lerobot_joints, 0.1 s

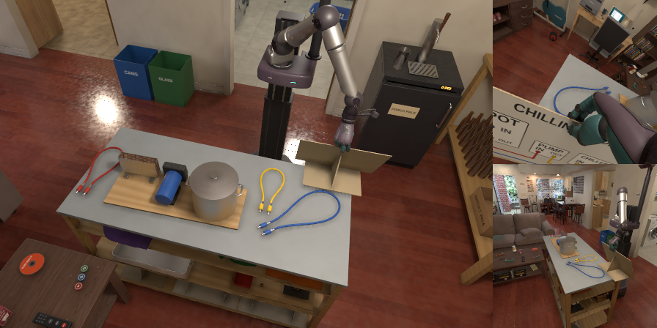R joints -42 49 14 97 116 -32 -67, 413 399 261, -19 12 -97, 97 -9 -20, 0, tips 15 40 124, 28 51 125, 5 53 125, -10 43 56, -22 41 51. Torso joints 921. Base. Camera 1568 188 1325, -65 -14 -75, -26 96 4
{"j1.pos": -42.4, "j2.pos": 48.8, "j3.pos": 13.9, "j4.pos": 97.0, "j5.pos": 116.0, "j6.pos": -31.6, "j7.pos": -67.0, "grip.pos": 0, "thumb_x.pos": 14.8, "thumb_y.pos": 40.1, "thumb_z.pos": 124.1, "index_x.pos": 27.5, "index_y.pos": 50.5, "index_z.pos": 125.3, "middle_x.pos": 5.5, "middle_y.pos": 53.2, "middle_z.pos": 125.3, "ring_x.pos": -10.1, "ring_y.pos": 43.1, "ring_z.pos": 55.7, "little_x.pos": -21.8, "little_y.pos": 41.4, "little_z.pos": 50.7, "t1.pos": 921.2, "forward.pos": 0.0, "left.pos": 0.0, "turn_left.pos": 0.0}

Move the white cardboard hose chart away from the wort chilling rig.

{"j1.pos": -36.0, "j2.pos": 51.5, "j3.pos": 18.3, "j4.pos": 92.5, "j5.pos": 122.7, "j6.pos": -32.7, "j7.pos": -78.0, "grip.pos": 0, "thumb_x.pos": 20.5, "thumb_y.pos": 68.7, "thumb_z.pos": 109.9, "index_x.pos": 19.5, "index_y.pos": 37.5, "index_z.pos": 119.3, "middle_x.pos": 4.9, "middle_y.pos": 37.6, "middle_z.pos": 115.8, "ring_x.pos": -10.2, "ring_y.pos": 43.4, "ring_z.pos": 55.5, "little_x.pos": -21.3, "little_y.pos": 41.4, "little_z.pos": 50.7, "t1.pos": 920.7, "forward.pos": 0.0, "left.pos": 0.2, "turn_left.pos": 0.0}
